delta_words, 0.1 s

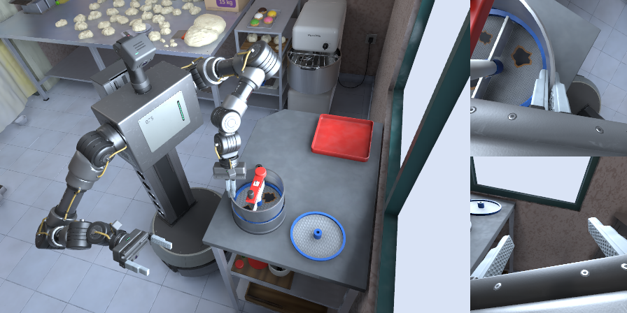R -337 884 411, 92 7 -39, -33 -42 -85, 110. L -120 946 673, -4 93 -37, -100 -1 9, 4. Camera 1066, -8 74 67, 99 11 0

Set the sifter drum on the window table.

R left 1 up 1 away 1 tipaway 0 L left 1 up 44 away 1 tipright 1 close 4
